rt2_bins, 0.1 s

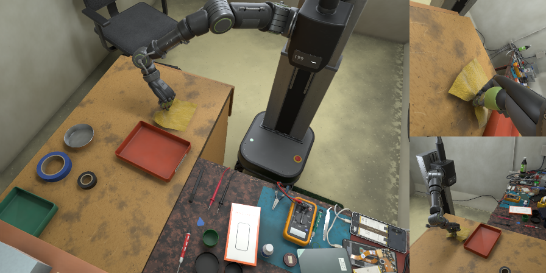R 460 -447 33, 33 -12 -94, -12 98 -17, 0, tips 17 51 111, 19 67 113, 6 51 62, -12 48 56, -26 46 51. Camera 1042 48 924, -49 -26 -83, -46 89 0

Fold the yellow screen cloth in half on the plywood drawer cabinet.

0 128 131 129 124 127 128 254 128 128 128 128 128 128 128 128 128 128 128 128 128 128 128
